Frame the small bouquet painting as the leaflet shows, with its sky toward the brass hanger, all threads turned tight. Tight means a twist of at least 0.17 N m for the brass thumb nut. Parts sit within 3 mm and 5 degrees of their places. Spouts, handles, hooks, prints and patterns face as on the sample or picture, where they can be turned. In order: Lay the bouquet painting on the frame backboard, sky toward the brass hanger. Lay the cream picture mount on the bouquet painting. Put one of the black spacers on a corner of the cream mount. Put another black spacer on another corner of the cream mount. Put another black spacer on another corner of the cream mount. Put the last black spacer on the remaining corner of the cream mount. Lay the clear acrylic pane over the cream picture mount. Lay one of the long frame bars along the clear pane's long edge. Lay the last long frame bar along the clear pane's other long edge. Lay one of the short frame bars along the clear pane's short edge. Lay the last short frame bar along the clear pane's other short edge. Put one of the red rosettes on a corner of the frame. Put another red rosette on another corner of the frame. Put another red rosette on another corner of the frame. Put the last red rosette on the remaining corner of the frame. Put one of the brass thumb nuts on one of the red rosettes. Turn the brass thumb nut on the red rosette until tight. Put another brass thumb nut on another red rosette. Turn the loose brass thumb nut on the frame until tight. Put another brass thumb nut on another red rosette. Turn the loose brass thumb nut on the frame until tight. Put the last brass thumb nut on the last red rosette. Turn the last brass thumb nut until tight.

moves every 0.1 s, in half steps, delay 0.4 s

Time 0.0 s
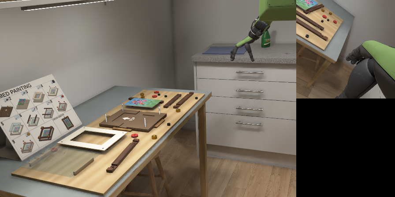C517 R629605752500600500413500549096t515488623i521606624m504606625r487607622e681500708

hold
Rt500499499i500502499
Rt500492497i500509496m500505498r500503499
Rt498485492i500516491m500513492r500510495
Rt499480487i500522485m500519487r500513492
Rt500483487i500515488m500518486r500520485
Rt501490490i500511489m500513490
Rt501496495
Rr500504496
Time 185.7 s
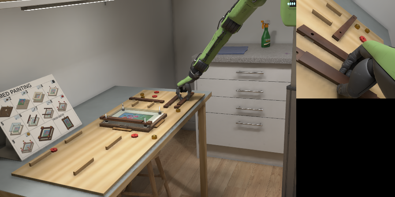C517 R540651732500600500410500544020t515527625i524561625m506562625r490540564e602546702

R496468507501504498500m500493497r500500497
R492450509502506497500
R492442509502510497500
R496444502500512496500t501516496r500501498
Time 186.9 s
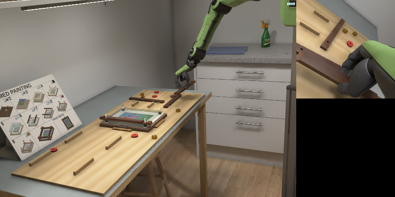C517 R540634732506600501416505554019t514528625i524562626m506562625r490542557e591521709

B513500488
B527499475
R497500498 B541499462
B551498453
R497500496 B558497446
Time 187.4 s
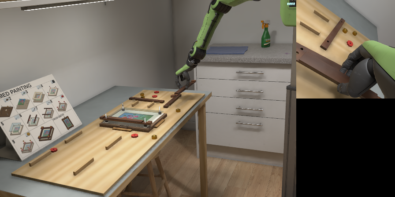C517 R540634732506600501416505554019t514528625i524562626m506562625r490542556e591521709

B561497443
B560497446
B554497451
B546498457
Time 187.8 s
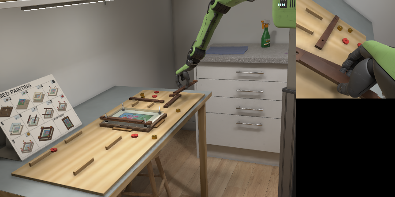C517 R540634735507600500423505564019t514528625i524562626m506562625r490542556e588521705

R502500501 B536499469
B523499480
R502498500
R502498500
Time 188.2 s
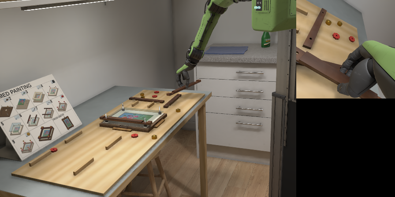C517 R542634738507600499435505575019t514528625i524562626m506562625r490542556e584521702

hold
hold
hold
R494500497
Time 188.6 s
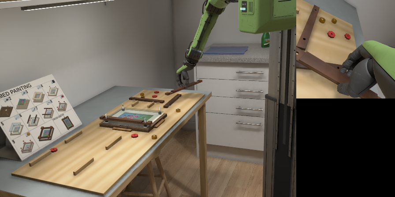C517 R541634739507600499438505579019t514528625i524562626m506562625r490542556e583521701

R487500493505506505500
R474502487510514510500
R461500478513520515500
R452498472515524519500
